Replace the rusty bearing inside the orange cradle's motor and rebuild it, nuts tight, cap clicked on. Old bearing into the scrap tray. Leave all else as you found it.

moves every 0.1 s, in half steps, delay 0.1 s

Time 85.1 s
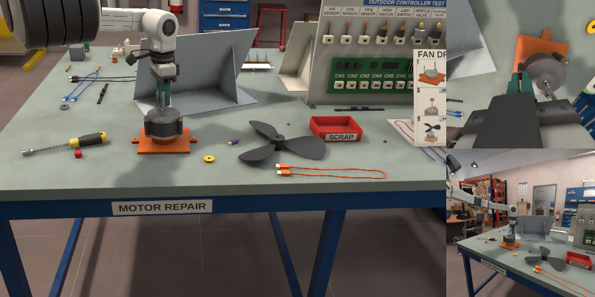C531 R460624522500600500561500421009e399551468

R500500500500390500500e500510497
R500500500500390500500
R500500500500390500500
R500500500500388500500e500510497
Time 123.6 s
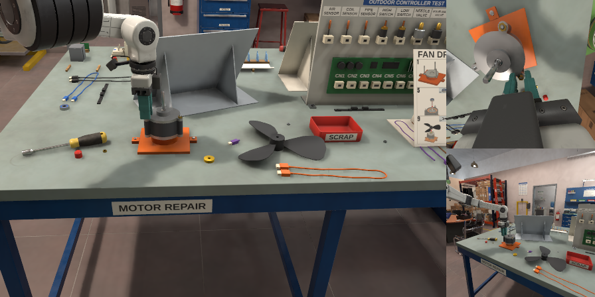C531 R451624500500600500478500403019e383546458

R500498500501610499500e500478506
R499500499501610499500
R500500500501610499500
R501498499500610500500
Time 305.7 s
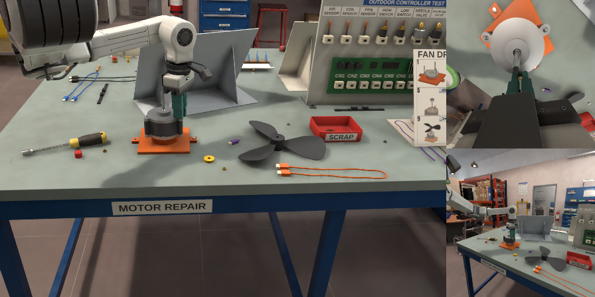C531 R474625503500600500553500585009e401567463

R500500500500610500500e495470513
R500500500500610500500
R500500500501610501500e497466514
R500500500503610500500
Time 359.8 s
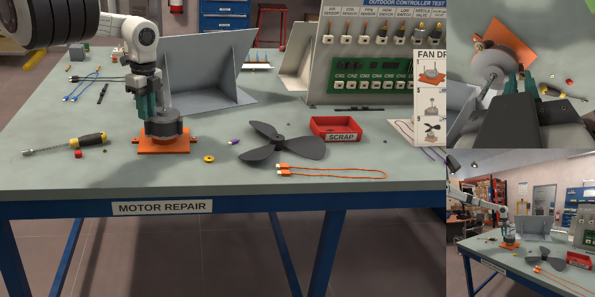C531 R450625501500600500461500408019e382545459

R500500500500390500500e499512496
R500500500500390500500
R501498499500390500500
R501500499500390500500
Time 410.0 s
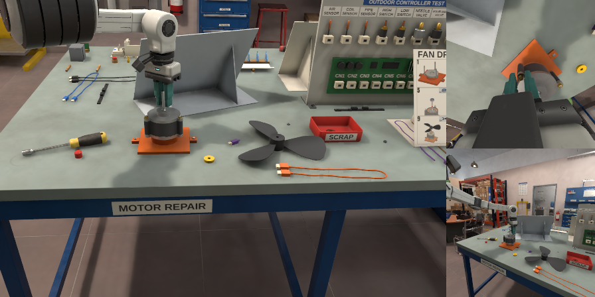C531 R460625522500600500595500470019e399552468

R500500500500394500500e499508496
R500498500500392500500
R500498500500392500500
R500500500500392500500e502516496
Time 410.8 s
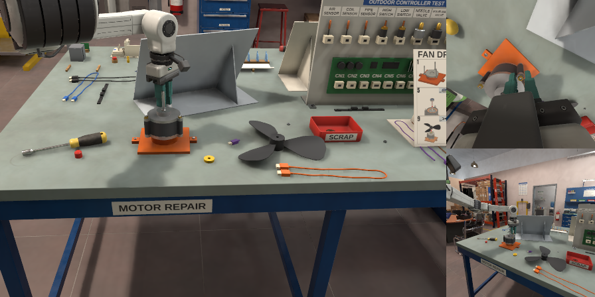C531 R460625522500600500540500592019e399558467

R499498499500476500500
hold
hold
R501500499500502500481
hold
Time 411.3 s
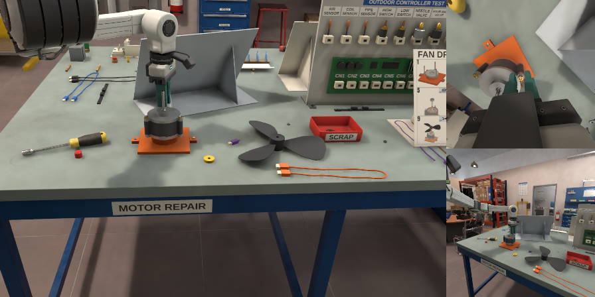C531 R460624522500600500522500598019e399559466

hold
R500500500500506500500
R500500500500544500500e500486506
R501500501500584500500
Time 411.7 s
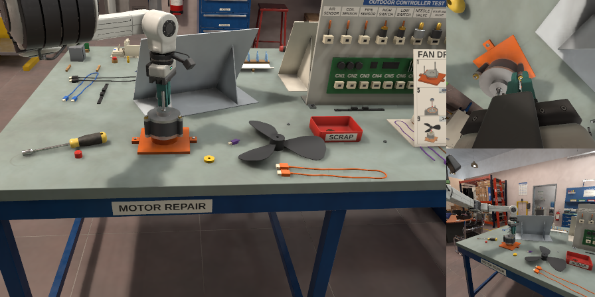C531 R460625522500600500524500597010e399559466

R501500501500604500500
R501500501500606500500e498486504
R501500501501608499500
R501500501501608499500e498484504
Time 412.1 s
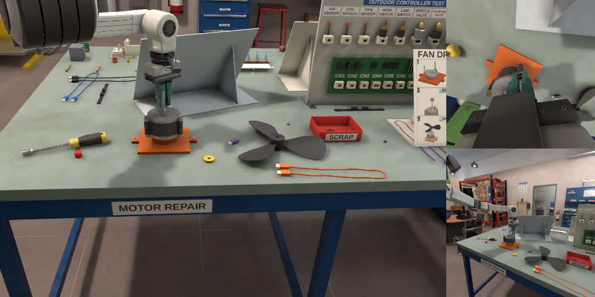C531 R460625522500600499585500553009e399555467

R501500501501608499500
R501500501500608500500
R501500501500608500500e501488504
R501500501501608499500
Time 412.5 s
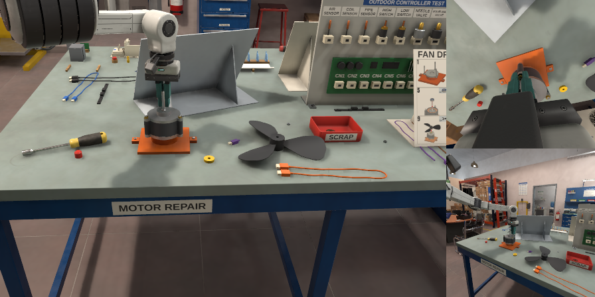C531 R460625522500600499597500477009e399553468

R501500501501608499500e498484504
R501500501501608499500
R501500501501608499500
R501500501501608499500e500488503
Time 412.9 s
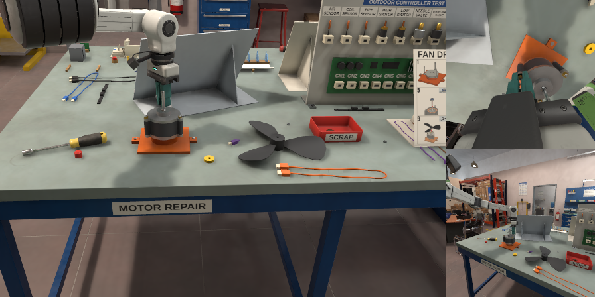C531 R460625522500600499553499415009e399550469

R501500501501608499500
R501500501501600499510
R501500501501564499500
hold
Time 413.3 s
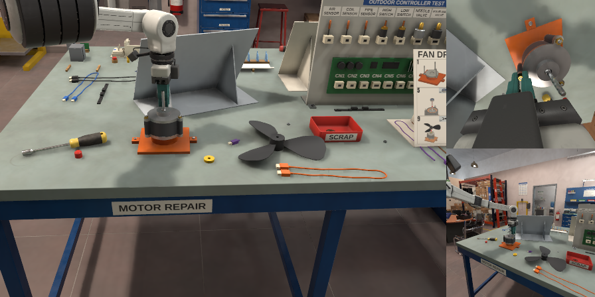C531 R460625522500600499482499402009e399549469

hold
hold
R501500499500500500500
R501500499500492500500
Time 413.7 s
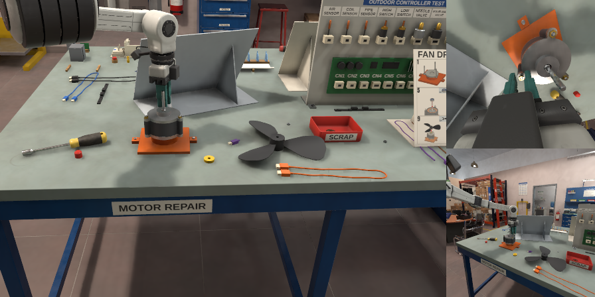C531 R460625522500600500478500402019e399549469

R500500500500456500500e503498503
R499498499500418500500
R499498499500398500500
R500500500499392501500e501508499
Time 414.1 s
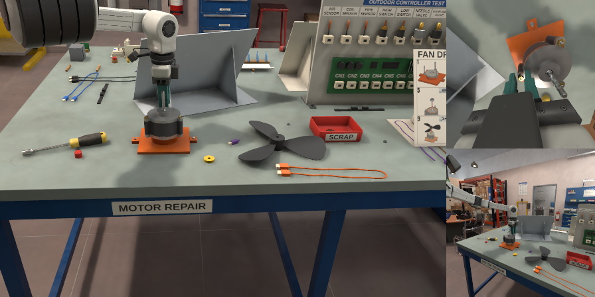C531 R460625522500600500518500402019e399550469

R500500500499392501500
R500498500500392500500
R500498500500392500500e500508497
R500500500500394500500
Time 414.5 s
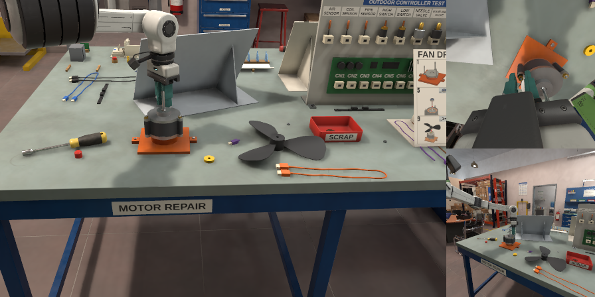C531 R460625522500600500582500443019e399552468

R500500500500394500500
R500500497499392501500e499510496
R500500500499392501500
R500500500500392500500
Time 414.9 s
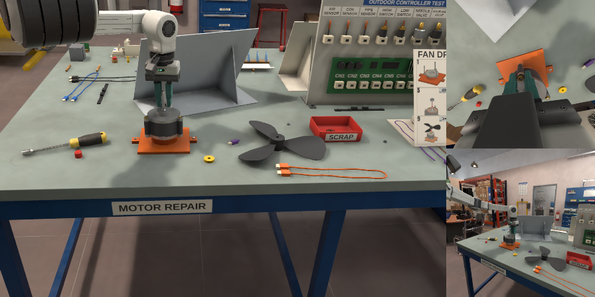C531 R460625522500600500600500508019e399554468

R500500500500392500500e500514494
R500498500500394500500
R500498500500394500500e503512497
R500500497500400500500
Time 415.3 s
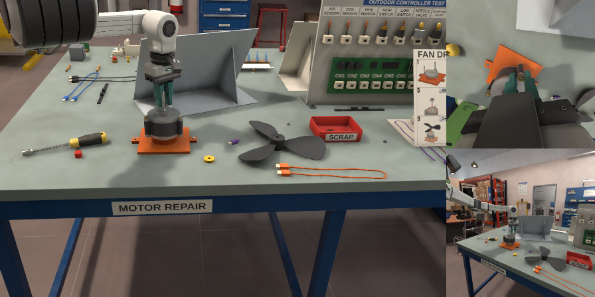C531 R461625522500600500557500582019e399558467

R500498500500436500500
R500500500500476500500
R500500500
hold
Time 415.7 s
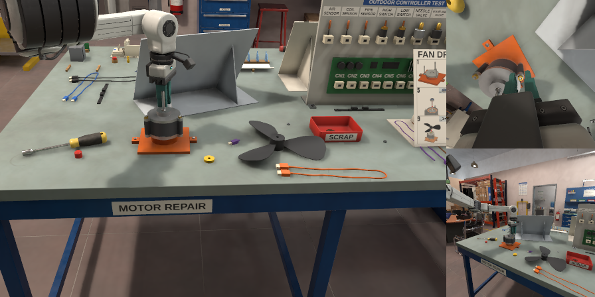C531 R460625522500600500522500598019e400559466

R500500500500500500481
R500498500
hold
hold
hold
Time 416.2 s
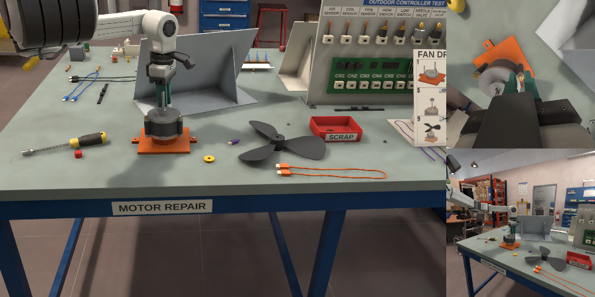C531 R460625522500600500522500598013e400559466

hold
hold
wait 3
R500500500500508500500
R500500500500544500500e498488504
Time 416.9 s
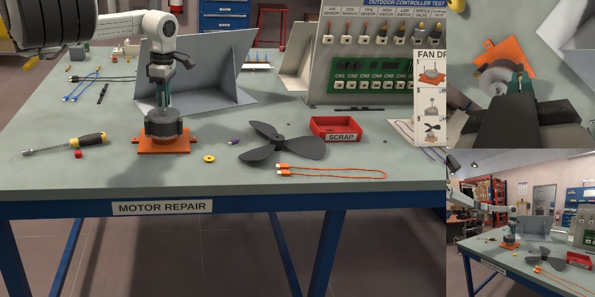C531 R460625522500600500522500597009e400559466

R500500500500582500500
R501500501500602500500
R501500501500606500500e500484506
R501500501501608499500
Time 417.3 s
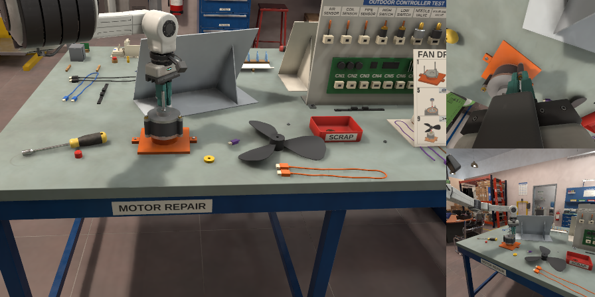C531 R460625522500600499573501568009e399556467

R501500501501608499500e496480504
R501500501501606499500
R501500501501606499500
R501500501501608499500
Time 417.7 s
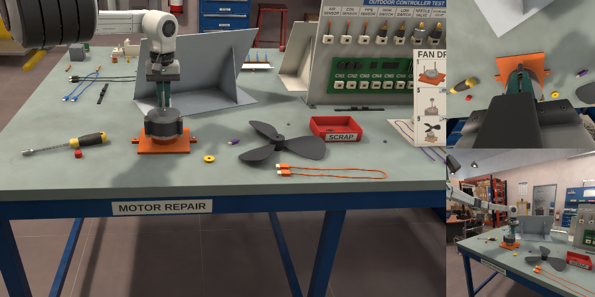C531 R460625522500600499600500497009e399553468

R501500501501608499500e500484506
R501500501500608500500
R501500501503606500500
R501500501503606500500e500488503
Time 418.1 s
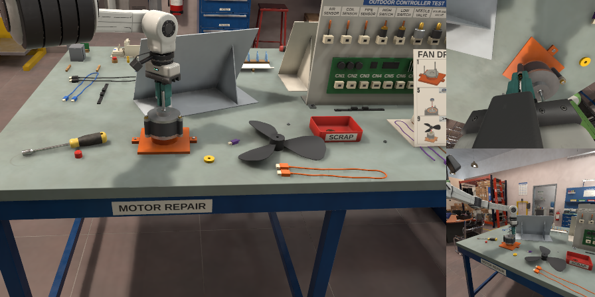C531 R460625522500600499568499427009e399551469

R501500501501608499500
R501500501500608500500
R501500501500600500510e500488503
R501500501501564499500
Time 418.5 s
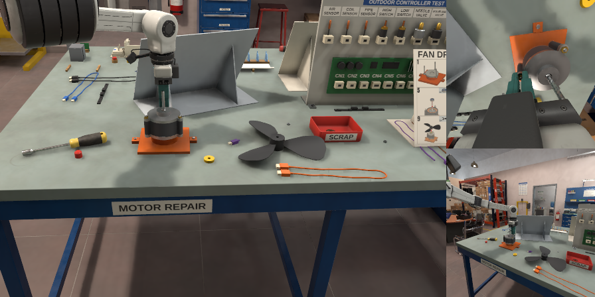C531 R460625522500600499498499400009e399548470

R503500500501524499500
hold
hold
hold
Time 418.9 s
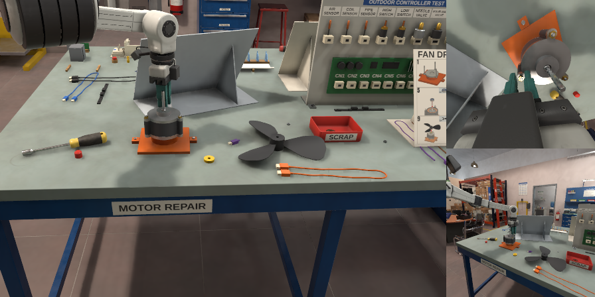C531 R461625522500600500478500402019e399548470

R500500500500492500500
R500500500500456500500
R500498500500418500500
R499498499500398500500e501508499
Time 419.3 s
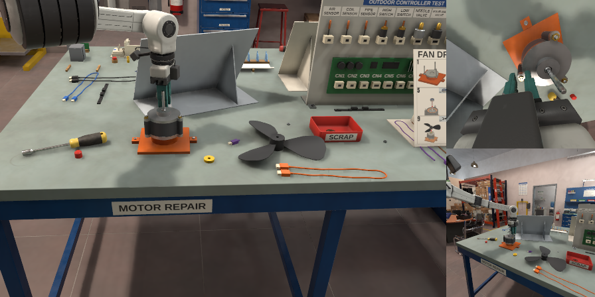C531 R461625522500600500500500400019e399549469

R500500500499392501500
R500500500499392501500e501506499
R501500499500392500500
R500498500500394500500
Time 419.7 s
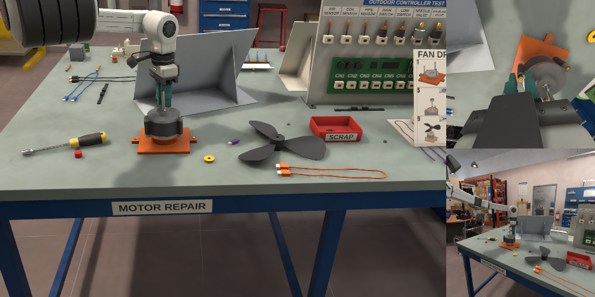C531 R460625522500600500570500429019e399551469

R500498500500394500500e500510497
R500500500500392500500
R499498499500392500500e500508497
R499500499499392501500
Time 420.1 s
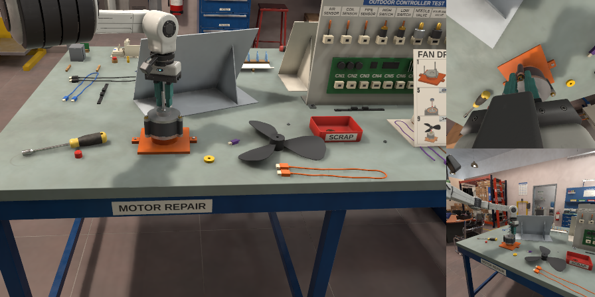C531 R461625522500600500600500499019e399554468

R500500500500392500500
R501500499500392500500e503516497
R499498499500394500500
R500498500500394500500e500510497
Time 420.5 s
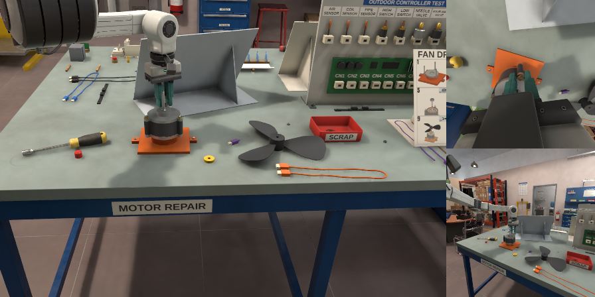C531 R460625522500600500578500563019e399556467

R500500500500400500500
R500500500500436500500
R501500499500476500500
hold
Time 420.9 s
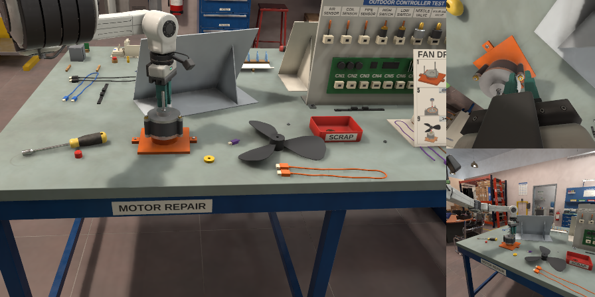C531 R460625522500600500522500598019e400559466

hold
R500500500500500500481
hold
R500498500
hold
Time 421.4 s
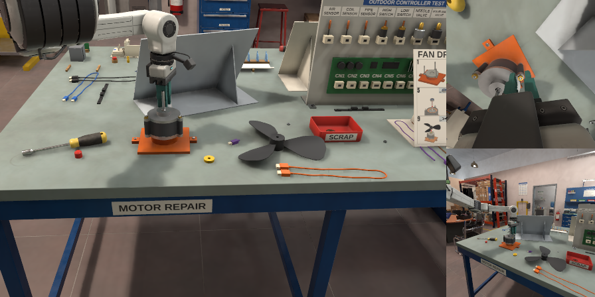C531 R460625522500600500521500598011e400559466

hold
hold
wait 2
R499498501500508500500
R499498501500544500500
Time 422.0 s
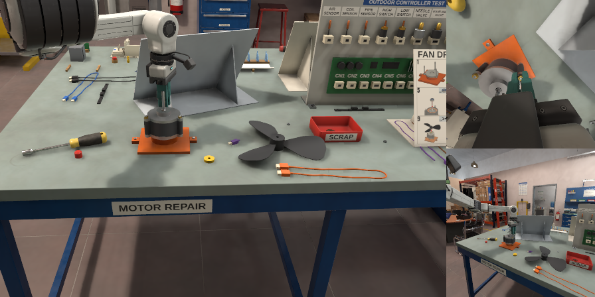C531 R460625522500600500522500598009e400559466

R499498501500584500500e496480504
R499498501501604499500
R500498503501608499500
R500498503501608499500e500484506
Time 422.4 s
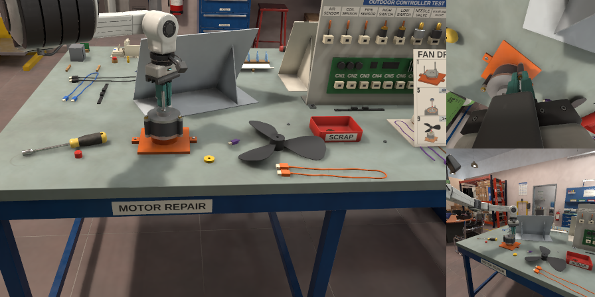C531 R460625522500600499573500569009e399556467

R500498503503608500500
R500498503503608500500
R500498503503610500500e500484506
R500498503501610499500
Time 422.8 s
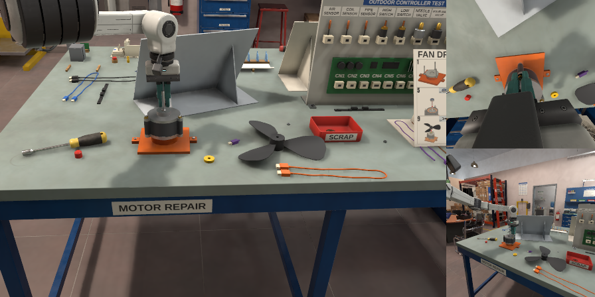C531 R460625522500600499600500498009e399553468

R500498503500608500500
R501498501501608501500e498482504
R501498501503610500500
R501498501501610499500
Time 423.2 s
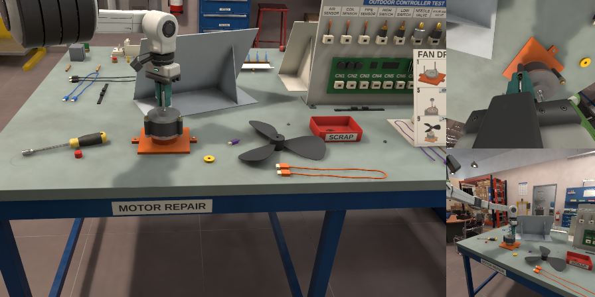C531 R460625522500600499569500428009e399550469

R501498501501608499500e501488504
R501500501501608499500
R501500501501602499510
R501498501500564500500
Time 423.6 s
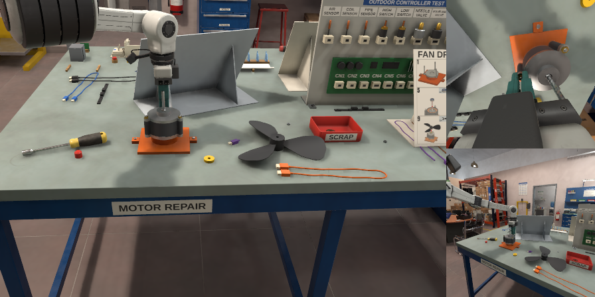C531 R460625522500600500507500400009e399549469

R501498501500524500500
hold
hold
R501500499
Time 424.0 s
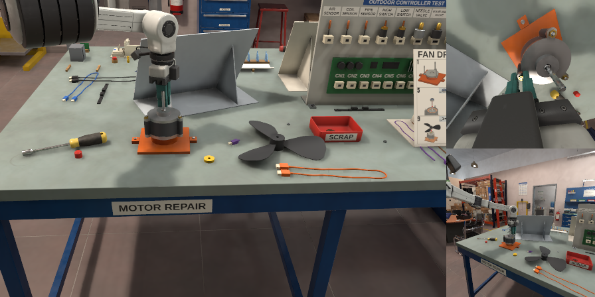C531 R460625522500600500478500402019e399549470

R501500499500492500500
R501500499500456500500e500498500
R500500500500418500500
R499498499500398500500e499506499
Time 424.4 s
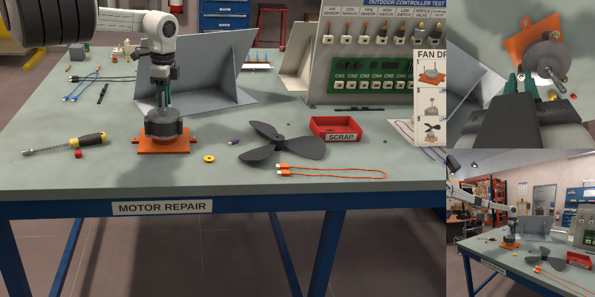C531 R461625522500600500491500400019e399549470

R499500499500392500500
R500498500500392500500e501510499
R500500500500392500500
R500498500499392501500e501506499
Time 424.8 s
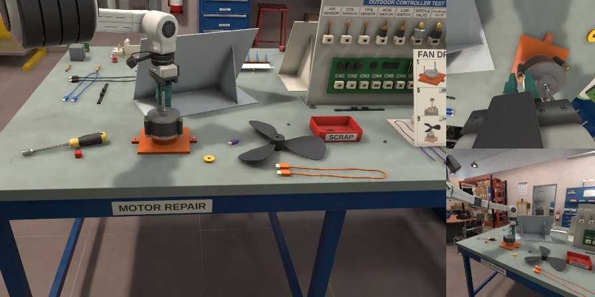C531 R460625522500600500570500428019e399551469

R500500500499392501500
R500500500500394500500
R501500499500394500500e499510496
R499498499500392500500
